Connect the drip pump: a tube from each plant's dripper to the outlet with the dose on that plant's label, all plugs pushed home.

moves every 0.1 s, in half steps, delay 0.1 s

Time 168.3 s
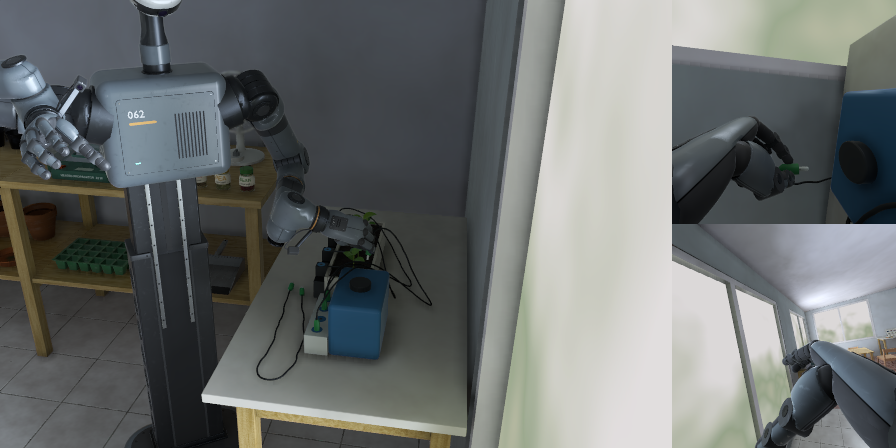C526 R400588498576547454476456414096t517487622i529606623m506607625r482607621e286580571 L522686611552565555417522552000t516464623i525441624m506455564r486457556e470655687

L461504573529520486500e507430563
L463504573531520494500e508424559
L463506573532522498500
L463508573532522500500
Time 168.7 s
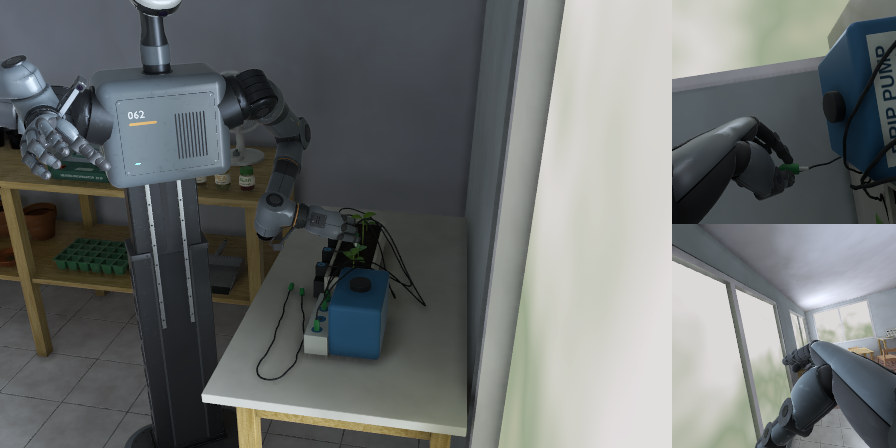C526 R400588498576547454476456414096t517487622i529606623m506607625r482607621e286580571 L512686628569544558430517570000t516464623i525441624m506455564r486457556e471640701

L463512573532522500500
L463514573532524500500e520420528
L464516576524528504500e551410512
L466516576514532507500e577404494
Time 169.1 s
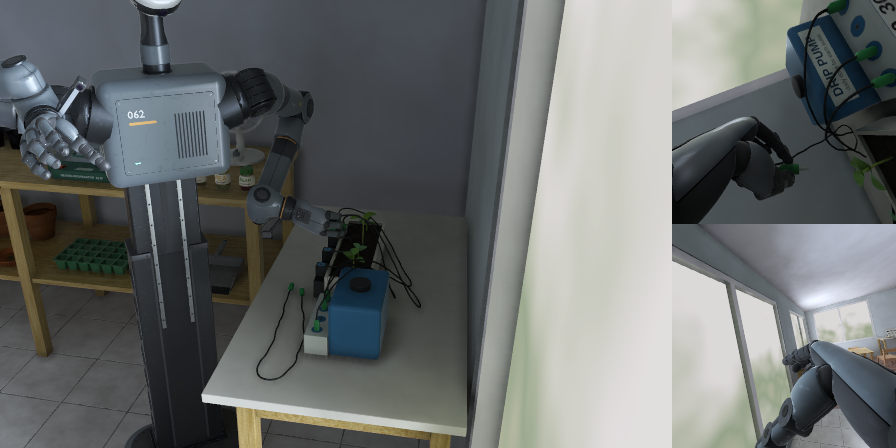C526 R400588498576547454476456414096t517487622i529606623m506607625r482607621e286580571 L504687644579531553444498583000t516464623i525441624m506455564r486457556e474622710

L468518576507534509500e580418476
L468522578503534510500e575434467
L472524578489528511500e563460463
L474526574477522514500e542482469
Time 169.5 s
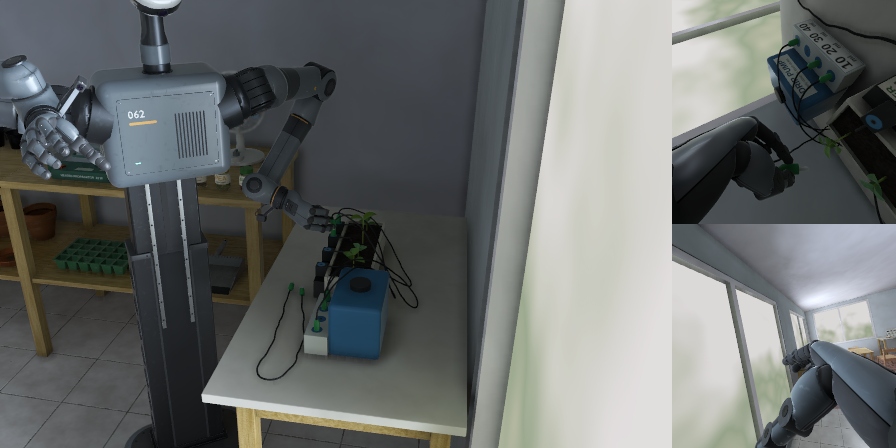C526 R400588498576547454476456414096t517487622i529606623m506607625r482607621e286580571 L497691660588533534468490594000t516464623i525441624m506455564r486457556e490604706

L479534573471518516500e528502478
L483542571469518516500e515518487
L493550564469518516500
L500556556471518516500
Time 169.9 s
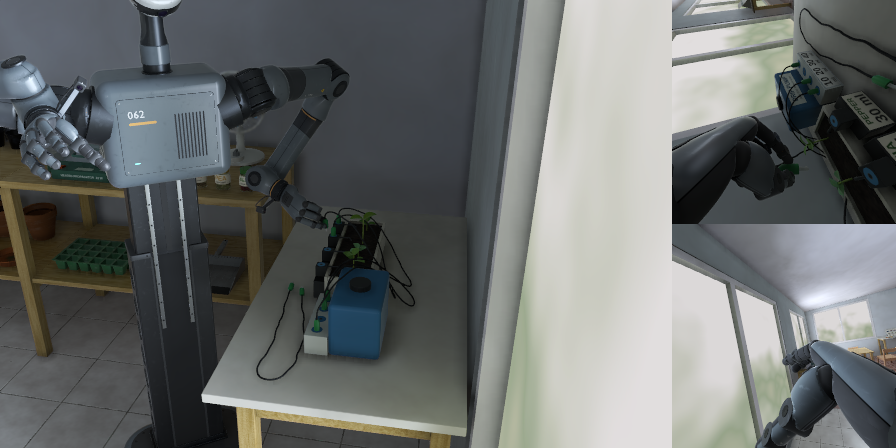C526 R400588498576547454476456414096t517487622i529606623m506607625r482607621e286580571 L493698675587547511484506598000t516464623i525441624m506455564r486457556e497604701

L507554541475516514500
L510548525479512512500
L511532511485508509500
L508518505492506505500
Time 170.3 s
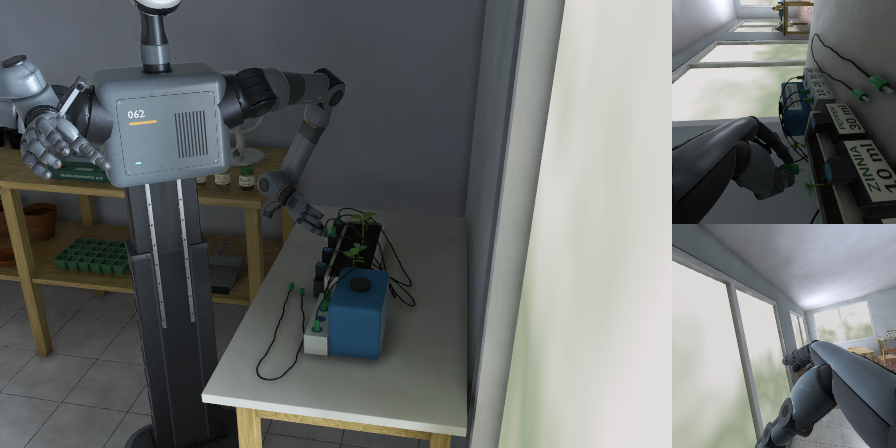C526 R400588498576547454476456414096t517487622i529606623m506607625r482607621e286580571 L493708683583556492494523597000t516464623i525441624m506455564r486457556e494611702

hold
L500502500500500502500
Lt507483494
hold
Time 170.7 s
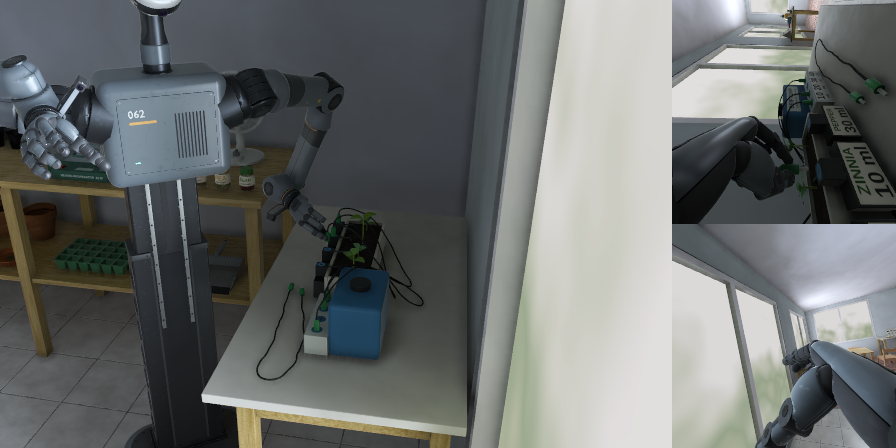C526 R400588498576547454476456414096t517487622i529606623m506607625r482607621e286580571 L494712684580558486496528596000t516464623i525441624m506455564r486457556e493612702

hold
hold
hold
hold
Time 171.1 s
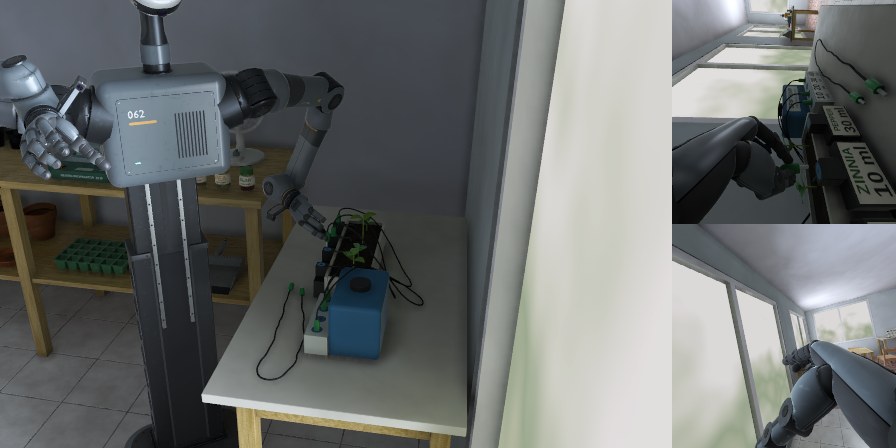C526 R400588498576547454476456414096t517487622i529606623m506607625r482607621e286580571 L494712684580558486496528596000t518464623i525441624m506455564r486457556e493612702

L500510500508500497500
L502518500517500493500
L502514500512500495500
hold
